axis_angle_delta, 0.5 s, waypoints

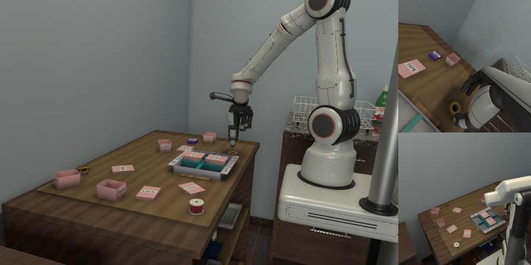R 431 -330 89, 0 0 -100, 19 -98 -1, 64, tips 21 24 177, 34 110 178, 9 109 178, -14 57 94, -30 55 84. Base. Camera 153 1012 459, 30 -92 -25, -95 -32 4

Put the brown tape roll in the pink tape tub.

position: -0.4 0.2 -4.6; rotation: -0.51 0.17 -0.85 0.1; gripper: 5.0; thumb: 0.0 1.0 -0.1; index: -0.1 -0.7 -0.1; middle: 0.0 -0.7 -0.1; ring: 0.0 0.0 -0.2; little: 0.0 0.1 -0.2
base: 0.0 0.0 0.0
